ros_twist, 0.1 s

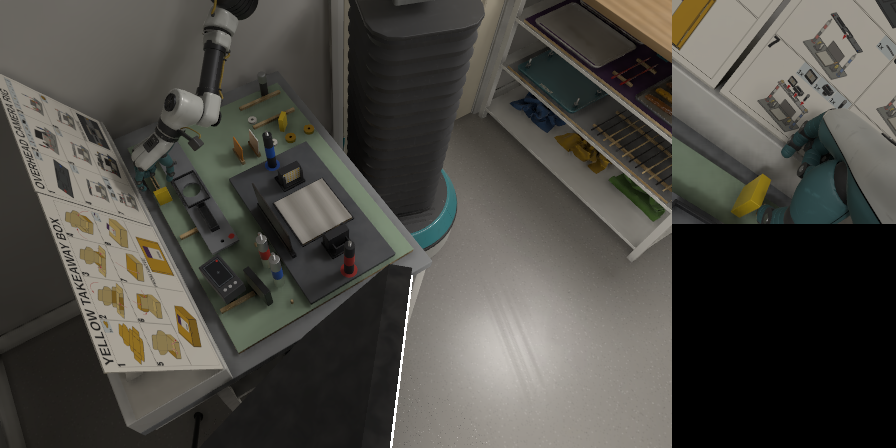R 295 -764 899, 7 -15 -99, 40 -90 17, 34, tips 15 13 124, 15 81 125, 6 44 74, -10 40 66, -22 39 59. Base. Camera 1152 -463 1948, -52 10 -85, 21 98 -1

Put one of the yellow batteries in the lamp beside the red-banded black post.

twist: {linear: {x: 0.002, y: 0.005, z: -0.095}, angular: {x: -0.05, y: 0.02, z: -0.31}}
gripper: {position: 0.035}
thumb: {thumb_x: 0.000, thumb_y: 0.000, thumb_z: 0.000}
index: {index_x: 0.000, index_y: 0.000, index_z: 0.000}
middle: {middle_x: 0.000, middle_y: 0.000, middle_z: 0.000}
ring: {ring_x: 0.000, ring_y: 0.000, ring_z: 0.000}
little: {little_x: 0.000, little_y: 0.000, little_z: 0.000}
cmd_vel: {linear: {x: 0.000, y: 0.000}, angular: {z: 0.00}}
